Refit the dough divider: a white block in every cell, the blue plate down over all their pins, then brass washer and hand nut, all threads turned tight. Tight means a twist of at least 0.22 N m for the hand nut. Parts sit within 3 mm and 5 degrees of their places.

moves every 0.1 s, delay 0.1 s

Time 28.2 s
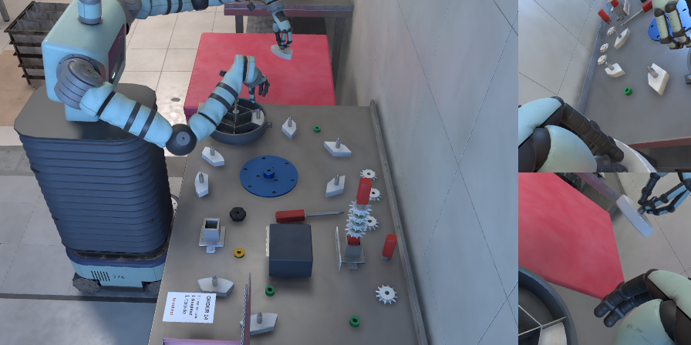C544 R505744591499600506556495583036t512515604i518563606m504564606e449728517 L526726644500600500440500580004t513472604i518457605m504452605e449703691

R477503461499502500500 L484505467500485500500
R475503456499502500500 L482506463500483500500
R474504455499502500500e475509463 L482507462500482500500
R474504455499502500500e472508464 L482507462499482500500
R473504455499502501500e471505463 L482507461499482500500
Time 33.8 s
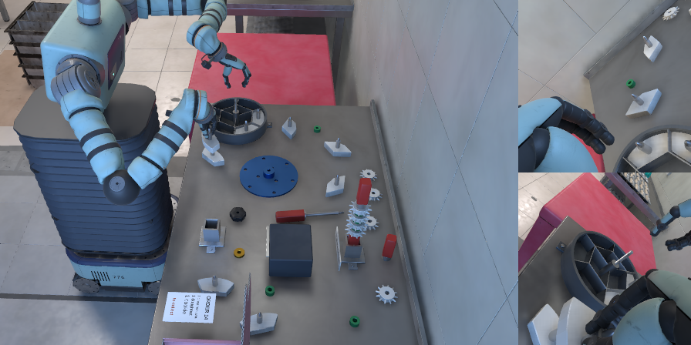C544 R468741543499600499529501596005t512528605i518543606m504548606e418726469 L487727589500600500402501481036t513485605i517437605m504436605e466691658

R508499540500483499500 L485458525500503501500
R507499540500483499500 L485458525500503500500
R507499540500482500500 L485460523500503500500
R507501539501482500500e526503538 L487465520501503501500e488480520
R507506536501484499500e520507538 L490473515501503501500
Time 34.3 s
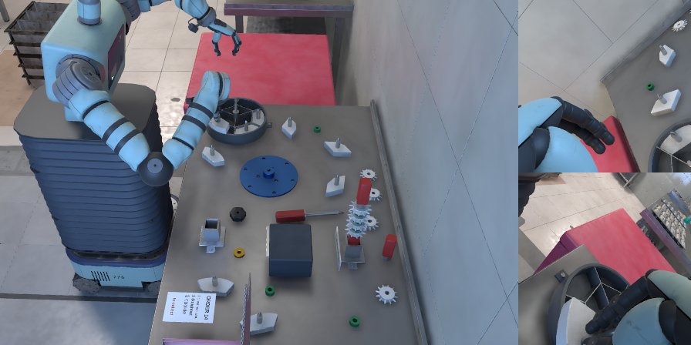C544 R473742565500600499495501600005t512528605i518543606m504548606e437726486 L480705602501600500401501487036t513485605i518437605m504436605e461672672

R506511532500486499500e515507535 L493482510
R503514520500491500500 L496490505500500500500
R501514507
R499509501
R498502499500500499500
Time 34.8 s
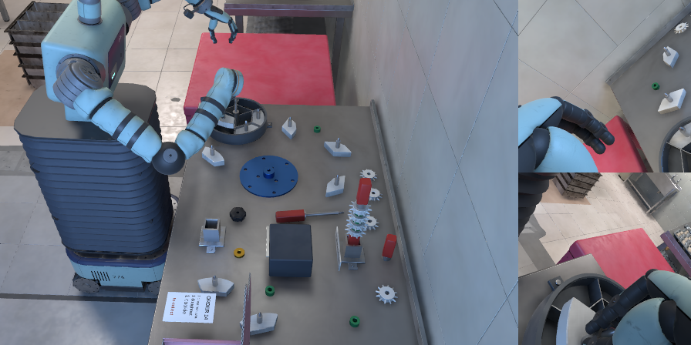C544 R476749577500600499477501597005t512528605i518543606m504548606e443730501 L477699606500600500401500489036t513485605i518437605m504436605e457667676

R499499499
Ri499494498m500494497
hold
hold
R499498499
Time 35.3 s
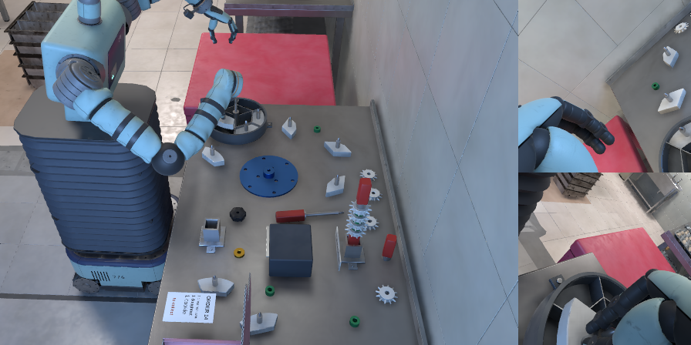C544 R476750577500600499477501597005t513528604i517543606m503548605e443731501 L477699606500600500401500489036t513485605i518437605m504436605e457667676

L498499498
R499498499
hold
L499498500
hold
R498500500501498500500
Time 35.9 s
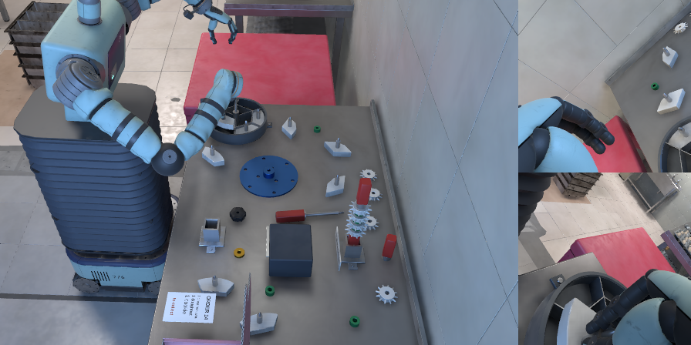C544 R476750576500600499477501597005t513528604i517543606m503548605e443731501 L477699605500600500401500489036t513485605i518437605m504436605e458667676

R497503500502495502500
R497508499502495502500
R497513499502496501500
R498516500501498501500
R499516500
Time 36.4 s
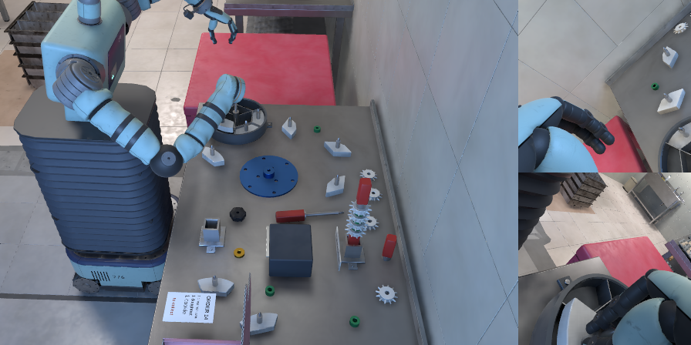C544 R475754576498600502471498596005t513528604i517543606m503548605e441733501 L477699605500600500401500489036t513485605i518437605m504436605e458667676

R499513500
R499509500
R499504500
hold
R499499500
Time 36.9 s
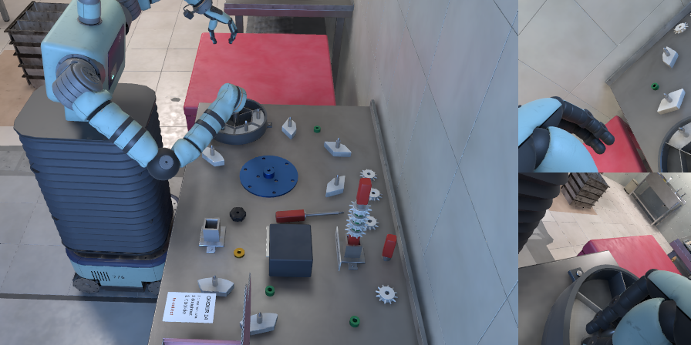C544 R475761576497600502470498596005t513528604i517543606m503548605e439737502 L477699605500600500401500489036t513485605i518437605m504436605e458667676

hold
hold
Rt501506498i500497499m500497499
R499496500t500501500i500501500m500499500
R499492500t500499500m500501500
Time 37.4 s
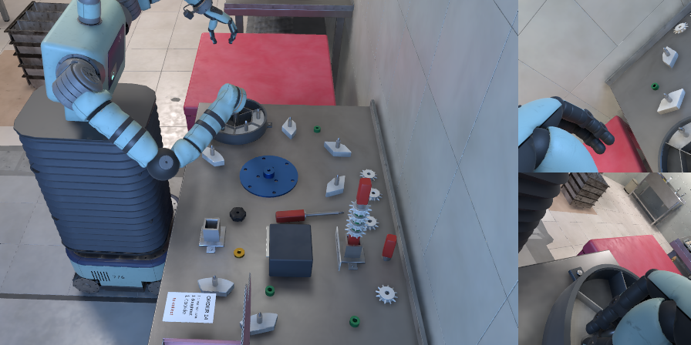C544 R475761576497600502471498596005t513528605i517543606m503548605e439737502 L477699605500600500401500489036t513485605i518437605m504436605e458667676

R499488500t500499500i500502501m500502500
R499481500t500498500i500504501m500503500
R499474498t500497500i500506501m500503500e508489498 L498500499500501500500
R499466494500502500500t500492500i500512500m500508500 L497505492500504500500
R499462487500505500500t500488500i500517500m500512500 L496513484500507500500
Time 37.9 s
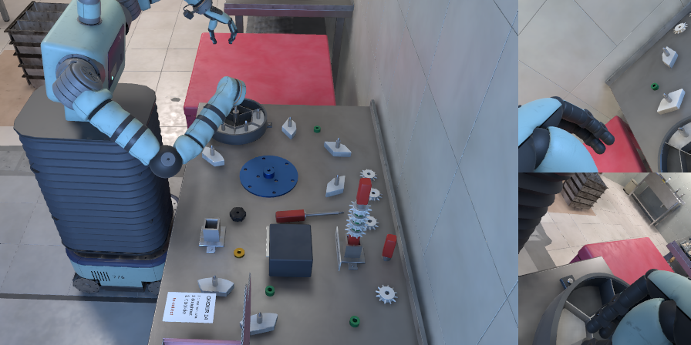C544 R475753576498600502471498596011t512525605i517546606m503551606e441733501 L477699605500600500401500489036t513485605i518437605m504436605e458667676

R500471473500510500500m500511500 L495522474500511500500
R500485459500516500500t500495499i500511499 L494529466500515500500e516542475
R500495453500519500500t500499500i500505499 L493533462500517500500e514551471
R500501453500519500500e470503466 L493534461499517499500e509555470
R499503454500518500500e468503470 L493534461499517499500e504557470
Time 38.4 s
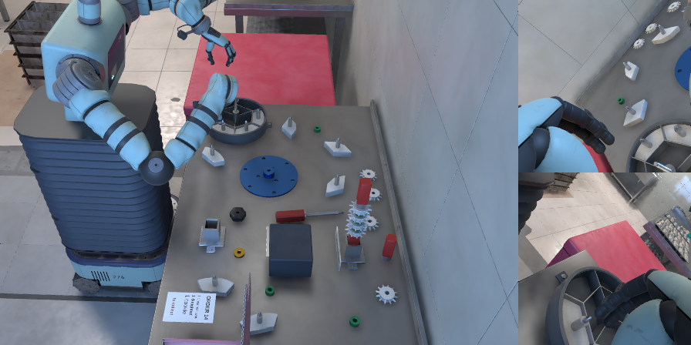C544 R475741559499600502494498600036t512514604i517563606m503563606e436726485 L475713590500600501401499512036t513485605i518437605m504436605e465683665

R499503454499518500500e468501472 L492535461499518500500e498558470
R500502454499518500500e468499474 L492535462500518500500e492556471
R500502454500518501500e468498477 L493535462500518500500
R500503455500519501500e468497480 L493535462499517499500
R500503455499519500500e469497483 L493535462499517499500
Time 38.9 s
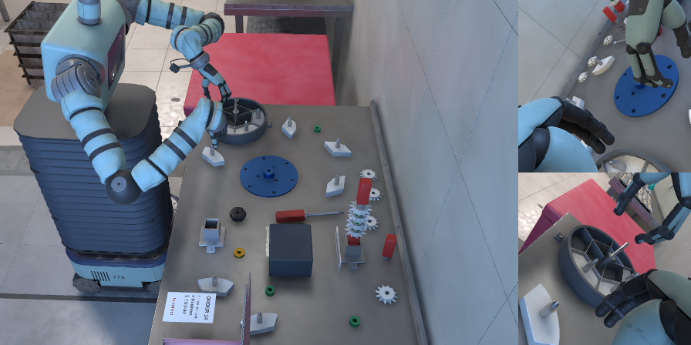C544 R476743533499600503529497596037t512515605i517564605m503564606e417727469 L472733568499600501411499545036t513485605i518437605m504436605e463712648

R500502455499518500500e470496485 L493534464499517500500
R500502455499518500500e472496488 L494531467499516500500
R500502455499519500500e473497490 L496523475499512499500
R500503455498519500500e476497492 L497515484499508499500
R500503455499518500500e478498494 L498507493499504500500
